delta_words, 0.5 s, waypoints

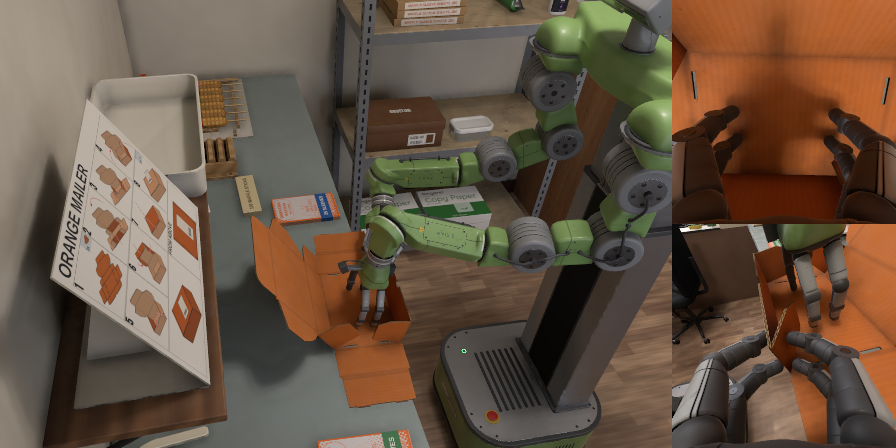R 152 1072 1084, -2 50 -87, -100 3 4, 15, tips 19 -20 146, 18 11 143, -18 17 145, -18 -8 142. L 94 1088 955, -21 98 -4, -17 0 98, 100, tips 18 58 147, 18 -58 147, -18 -58 146, -18 58 147. Base. Camera 1889, 2 66 75, 100 -3 0

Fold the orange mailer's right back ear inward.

R left 36 up 1 away 76 tipaway 0 open 21t500495501i500514503m500508501r500484504 L right 1 down 8 tipleft 1 open 1t500500500i500500500m500500500r500500500 B500500500
